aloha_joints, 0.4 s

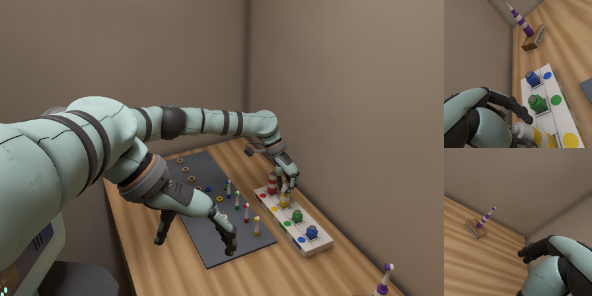R joints 135 39 -89 121 -116 93 -98, 341 33 1205, 0 0 -100, 100 0 0, 81, tips 13 -10 103, 18 89 104, 3 90 105. L joints 40 65 -36 43 132 -70 -47, 516 539 900, -1 -1 -100, -82 57 0, 8, tips 12 -23 106, 26 -50 105, 5 -38 59. Torso joints 314. Base. Camera 423 -310 1586, -9 84 -54, 99 10 -2
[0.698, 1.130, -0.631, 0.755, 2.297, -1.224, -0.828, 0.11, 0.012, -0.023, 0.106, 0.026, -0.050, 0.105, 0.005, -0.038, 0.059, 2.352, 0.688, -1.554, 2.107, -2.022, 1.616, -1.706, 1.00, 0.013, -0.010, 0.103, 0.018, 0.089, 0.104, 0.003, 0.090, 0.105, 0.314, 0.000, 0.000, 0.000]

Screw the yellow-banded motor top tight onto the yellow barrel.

[0.693, 1.132, -0.629, 0.762, 2.295, -1.216, -0.834, 0.23, 0.015, -0.017, 0.105, 0.016, -0.060, 0.105, 0.006, -0.038, 0.058, 2.354, 0.690, -1.553, 2.110, -2.021, 1.617, -1.704, 1.00, 0.013, -0.010, 0.103, 0.018, 0.089, 0.104, 0.003, 0.090, 0.105, 0.314, 0.000, 0.000, 0.000]
